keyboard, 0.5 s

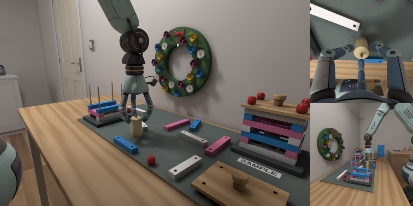R -65 201 568, 0 100 1, 26 0 -97, 45, tips 0 -31 147, 27 15 147, -26 15 147. Base. Camera 283, 0 25 97, 100 -1 0

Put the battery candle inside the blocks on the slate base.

> a1 f6 w1 x24 thumb 0 9 -3 index -10 -5 -3 middle 11 -6 -4
